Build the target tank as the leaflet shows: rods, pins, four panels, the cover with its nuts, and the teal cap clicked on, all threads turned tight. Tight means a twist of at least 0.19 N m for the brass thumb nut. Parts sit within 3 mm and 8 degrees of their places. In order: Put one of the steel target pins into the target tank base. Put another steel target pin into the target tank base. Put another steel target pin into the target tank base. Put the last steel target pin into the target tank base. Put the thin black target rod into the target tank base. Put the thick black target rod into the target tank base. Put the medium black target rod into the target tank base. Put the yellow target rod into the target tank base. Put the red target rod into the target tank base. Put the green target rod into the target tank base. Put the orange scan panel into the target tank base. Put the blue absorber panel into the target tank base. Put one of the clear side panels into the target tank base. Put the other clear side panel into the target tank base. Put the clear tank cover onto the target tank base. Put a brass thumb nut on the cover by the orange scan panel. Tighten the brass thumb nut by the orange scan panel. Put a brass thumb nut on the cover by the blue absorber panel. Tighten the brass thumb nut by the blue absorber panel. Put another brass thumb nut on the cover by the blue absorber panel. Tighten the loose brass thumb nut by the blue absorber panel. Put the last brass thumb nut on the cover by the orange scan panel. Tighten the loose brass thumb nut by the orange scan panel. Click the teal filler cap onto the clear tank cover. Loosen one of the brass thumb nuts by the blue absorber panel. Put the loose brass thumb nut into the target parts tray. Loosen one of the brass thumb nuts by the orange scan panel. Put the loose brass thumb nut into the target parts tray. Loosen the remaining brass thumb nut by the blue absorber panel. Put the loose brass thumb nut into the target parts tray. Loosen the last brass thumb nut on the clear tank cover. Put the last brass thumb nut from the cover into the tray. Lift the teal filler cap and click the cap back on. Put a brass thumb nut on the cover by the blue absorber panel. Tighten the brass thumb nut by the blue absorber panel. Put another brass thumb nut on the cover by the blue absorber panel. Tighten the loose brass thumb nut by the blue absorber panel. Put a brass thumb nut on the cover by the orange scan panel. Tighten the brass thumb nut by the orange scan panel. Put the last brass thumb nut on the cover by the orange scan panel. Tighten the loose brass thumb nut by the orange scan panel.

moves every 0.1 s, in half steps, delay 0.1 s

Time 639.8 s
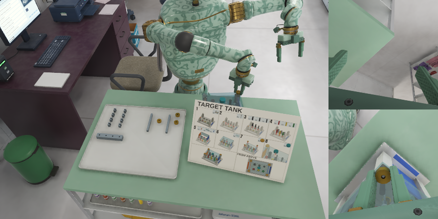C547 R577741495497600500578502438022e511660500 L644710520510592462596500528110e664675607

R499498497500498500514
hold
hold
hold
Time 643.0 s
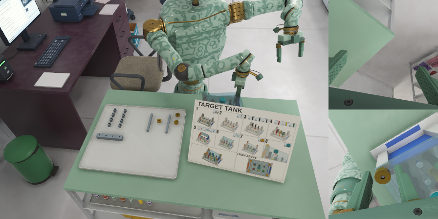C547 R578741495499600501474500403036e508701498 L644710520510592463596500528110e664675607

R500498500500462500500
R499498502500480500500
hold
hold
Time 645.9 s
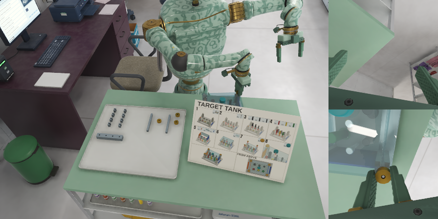C547 R577741495499600498478502598022e505683494 L643710520510592463596500528110e664675607

R501498498500602500500
R501498498500592500500
R501498498500574500500
R501498498500556500500
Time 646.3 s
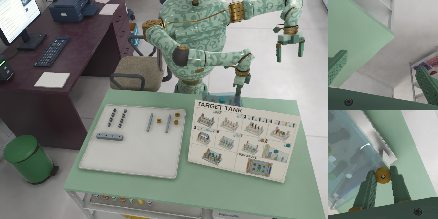C547 R577741495498600498548503588022e506676495 L643709520511592462596500528110e664675607

R501498498500534500500
hold
hold
R501498498497546501500
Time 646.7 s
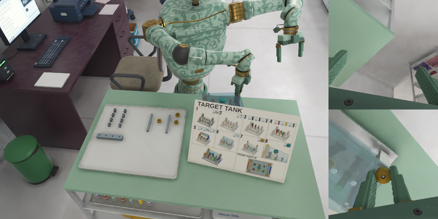C547 R577741495497600498565503576022e507674495 L643710520510592462596500528110e664675607

R501498498497582501500
R501498498498562499500
hold
R498498499500506500500
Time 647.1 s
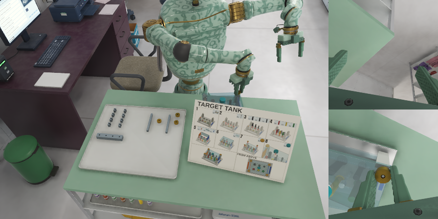C547 R577741495497600498589503545023e508670496 L644710520510592462596500528110e664675607

hold
hold
R500498500500500500513
hold
hold
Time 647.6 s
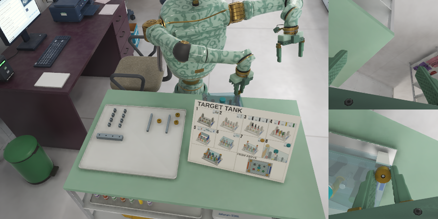C547 R577741494497600498589503545035e508670496 L644710520510592462596500528110e664675607

hold
R499498502
R497484501
R496470500500500500503
R487462499500492500500
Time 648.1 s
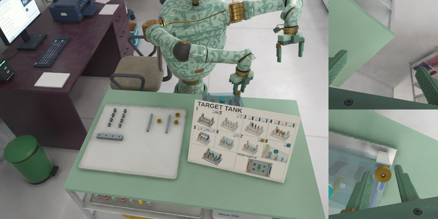C547 R577740495497600499590503544036e508669496 L644710520510592463596500528110e664675607

R475464498500484500500
R453478493500478500500
R433492489498472499500
R420498488500466500500
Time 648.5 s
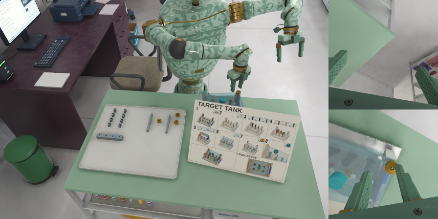C547 R572733494497600498585503553039e501665494 L644710520510592462596501528110e664675607

R414498487500464500500
R412500487500464500500
R411500488500464500500
R411500488502462501500
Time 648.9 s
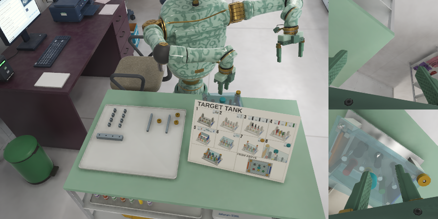C547 R554733491499600497568503573039e483666488 L644710520510592462596501528110e664675607

R411500488502462501500
R412502487500462500500
R410502486499462502500
R410500488499464502500
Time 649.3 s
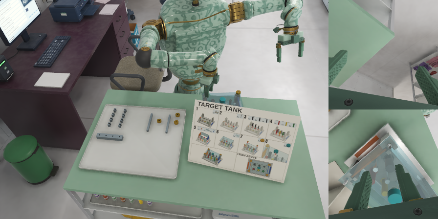C547 R535733488500600498545502589039e463669487 L644710520510592462596501528110e664675607

R411500488501464503500
R411502488501462503500
R412502487502464501500
R412504487500464500500
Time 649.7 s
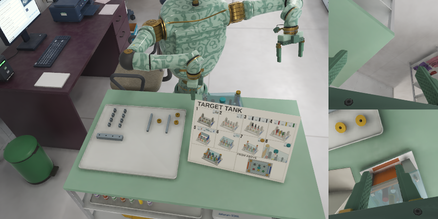C547 R517733485500600498519501598039e444673490 L644710520510592462596501528110e664675607

R418512489499464502500
R434532491499466502500
R453550493501468503500
R474560495501470503500
